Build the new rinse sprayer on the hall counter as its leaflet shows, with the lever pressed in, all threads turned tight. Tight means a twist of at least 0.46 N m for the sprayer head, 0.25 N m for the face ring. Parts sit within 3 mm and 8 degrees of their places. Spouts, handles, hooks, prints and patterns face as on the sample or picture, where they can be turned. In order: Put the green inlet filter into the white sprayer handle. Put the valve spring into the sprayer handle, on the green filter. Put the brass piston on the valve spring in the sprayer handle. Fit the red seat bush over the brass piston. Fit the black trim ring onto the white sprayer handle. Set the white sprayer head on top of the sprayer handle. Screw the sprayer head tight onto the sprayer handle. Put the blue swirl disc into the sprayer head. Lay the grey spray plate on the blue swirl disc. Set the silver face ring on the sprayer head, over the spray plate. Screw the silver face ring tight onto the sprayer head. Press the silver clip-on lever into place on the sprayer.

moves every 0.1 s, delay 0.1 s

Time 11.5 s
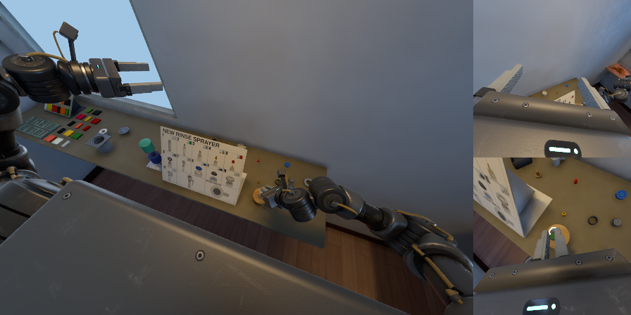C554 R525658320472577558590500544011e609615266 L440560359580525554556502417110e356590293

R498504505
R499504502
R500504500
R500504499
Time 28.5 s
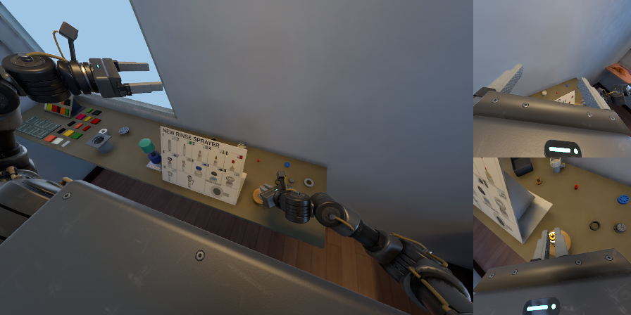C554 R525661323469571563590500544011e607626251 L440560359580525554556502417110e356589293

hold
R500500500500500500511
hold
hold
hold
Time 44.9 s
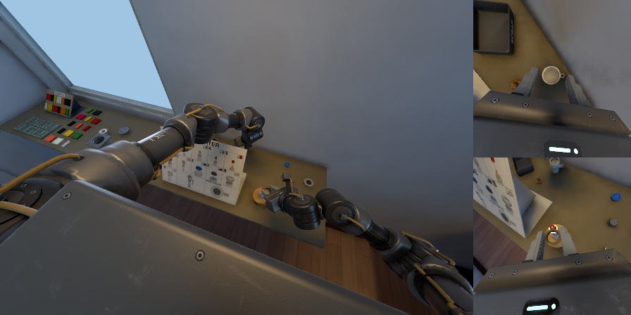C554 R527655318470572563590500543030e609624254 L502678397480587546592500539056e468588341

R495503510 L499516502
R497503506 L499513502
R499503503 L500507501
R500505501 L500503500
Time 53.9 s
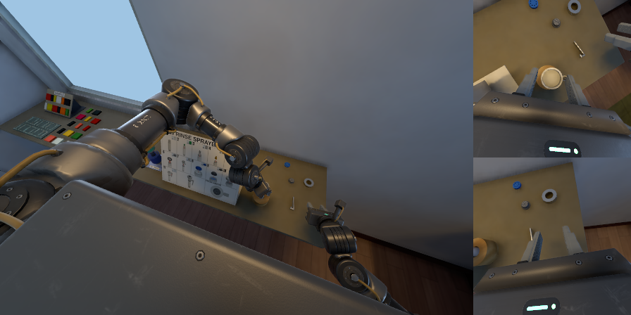C554 R579672306516569571597500478046e611633205 L526655321545586523546500411055e454574349

R457501505516477499500 L491477495497495500500
R450502505519475500500 L495485497491485499500e508479501
R447502506519474502500 L498493499485474498500e509484500
R444502506519474503500 L500497500480464498500
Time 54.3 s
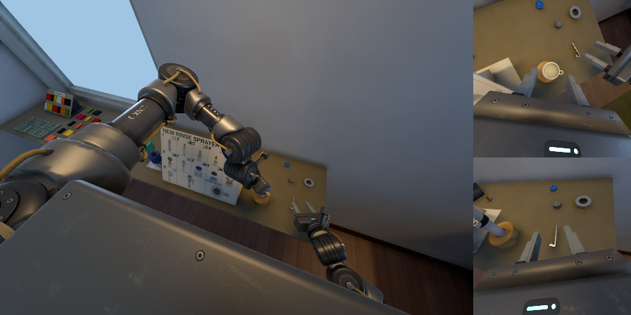C554 R561672309493551586600500508046e612632203 L523647320543588522558492419055e456564350

R444501507518474505500 L500498501478458498500
R443502507517475506500 L501499501478454499500
R447502508515477507500 L501500500479453500500
R457502509512482506500 L502500500480452500500
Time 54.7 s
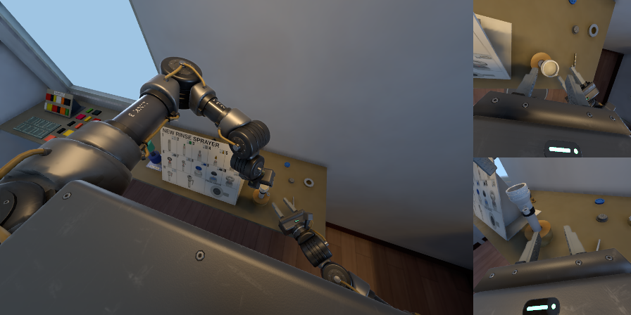C554 R539673311460528587591500541046e610634207 L523646320533593517591473469055e459560349

R472502510508487504500 L502500501481452501500
R486501507504493502500 L503501501483452501500e511493498
R495501503501497501500 L502501501484451502500e515485495
L502501501486450503500
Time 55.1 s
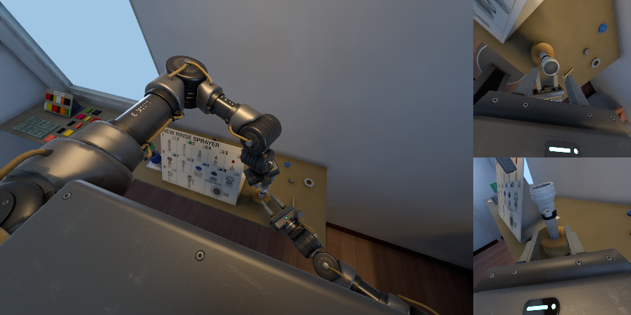C554 R529673314446517582584500555046e607636215 L524646320522597511589475539055e464559348

R500500500 L502501501487450504500e514494495
L502503501488450504500e515491495
L502503502490450505500
Re500499500 L502505501492451506500e514499495
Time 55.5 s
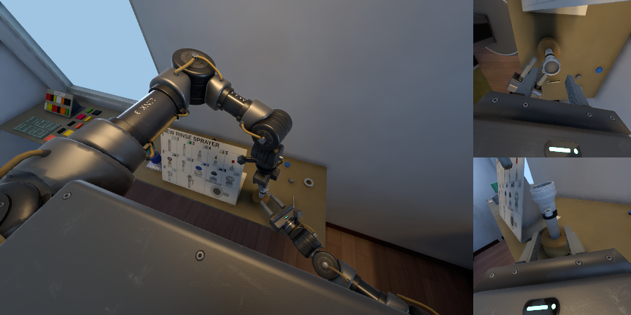C554 R529674315446517582583500555046e607636216 L525646321511599505543490590055e469555347

L502507500493454506500e515498495
L501509500496464505500e512501495
L501510500498475503500e507507497
L499507500499487502500e504508499
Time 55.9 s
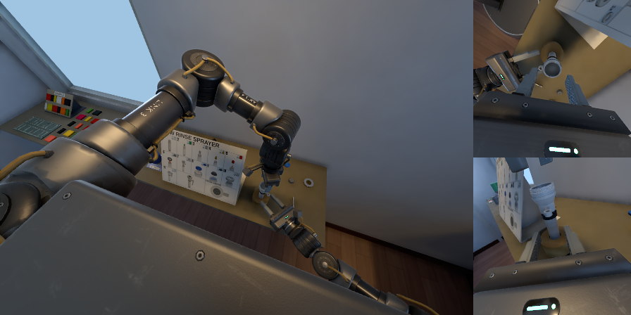C554 R529674315446517582583500555046e606636216 L525650321501600501487499599055e474555345

Re502500501 L499504500e501502500
hold
L500500500
hold
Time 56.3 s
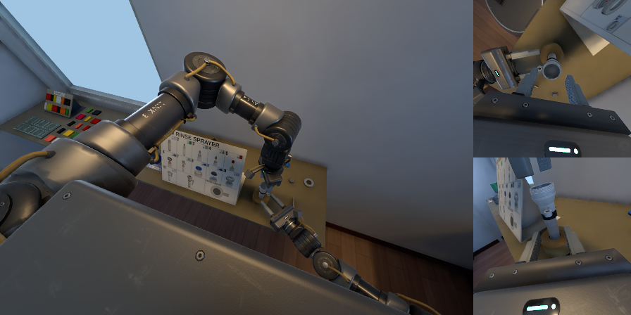C554 R529674315446517582583500555046e607636216 L525651321500600500479500598055e476556344

hold
R496501507 L500509500
R491503515 L500517500
R488504520 L500521500
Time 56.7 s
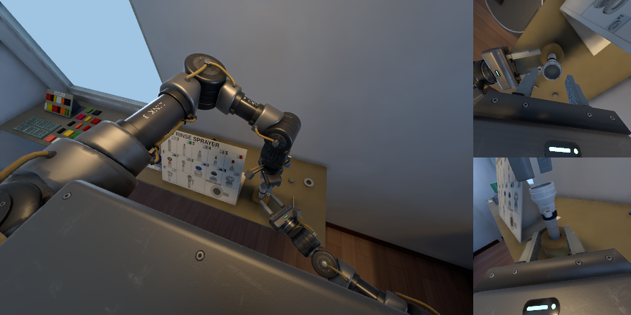C554 R528674316446517582583500555046e606636217 L525653321500600500479500598055e475557344

R488504519 L500518501
R490504515 L499512500
R491503512
R495502507
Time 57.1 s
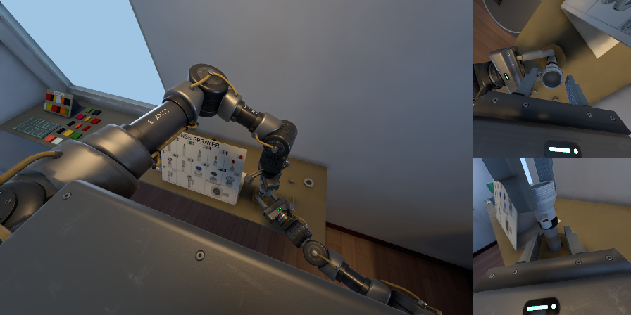C554 R524675323446517582584500555046e601638223 L525659321500600500480500598055e476562343

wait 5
R500501499
hold
hold
hold
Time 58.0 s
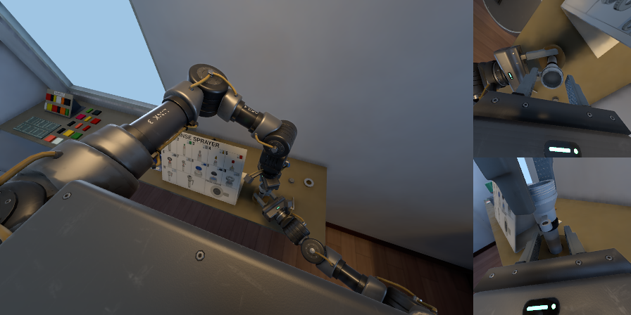C554 R523675324446517582583500555046e600639224 L525659321500600500480500598055e476562343

R500501500500500500460 L500501500500500500460
R500501500500500500460 L500501500500500500460
R500500500500500500460 L500500500500500500460
R500500500500500500464 L500500500500500500460
L500500500500500500490
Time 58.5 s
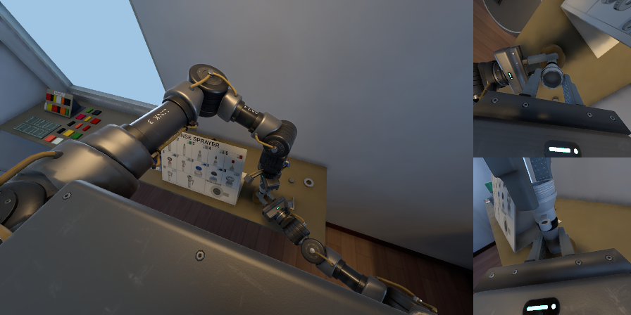C554 R523676324446517582584500555024e600639224 L525659321500600500480500598041e476562343

L500500500500500500490
L500500500500500500490
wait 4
L500500499500522499500
L500500499500544499500
L500500500500557500500e506484498
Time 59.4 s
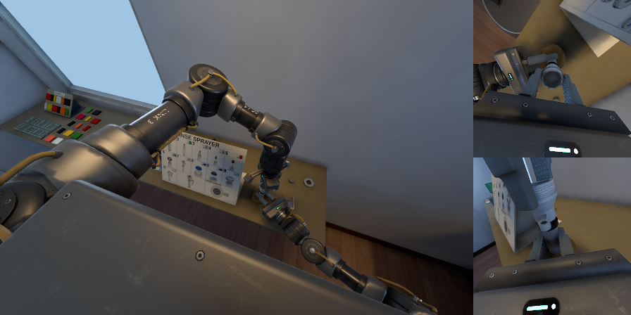C554 R523676324446517582584500555024e600639224 L525659321500600500489500599041e476562343

L500500500500558500500
L500500500500558500500
L500500499500558500500
L500500500500558500500e508486496
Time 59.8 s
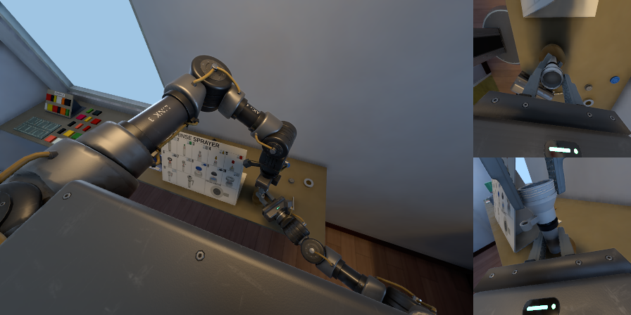C554 R523676325446517582584500555024e600639225 L525659321500600500563500578041e478557343

L500500500500558499500
L500500500500557499500
L500500500501557500500
L500500500501558500500e505494497
